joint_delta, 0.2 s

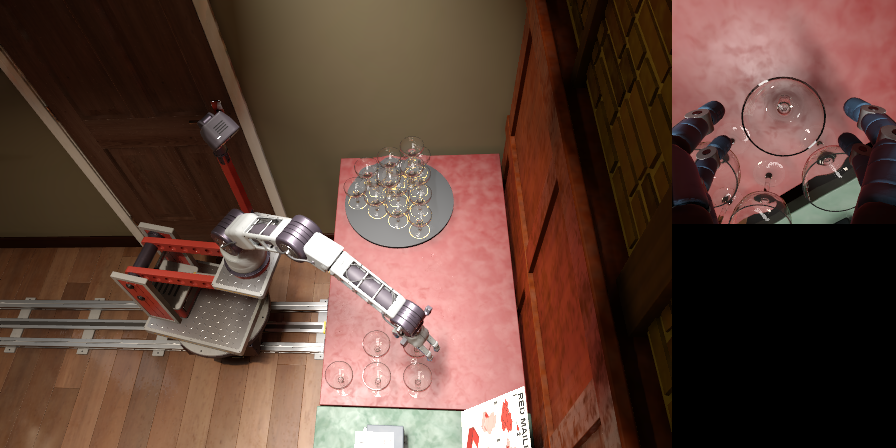R joints 19 50 64 9 66 1, 993 -201 132, 5 13 -99, 92 -40 -1, 108, tips 18 -61 147, 18 62 147, -18 62 147, -18 -62 147. Torso joints 312. Base. Camera 1168 -876 1852, -27 50 -82, 95 28 -13

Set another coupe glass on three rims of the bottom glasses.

R499509509501482498481t500511500i500490500m500490500r500511500
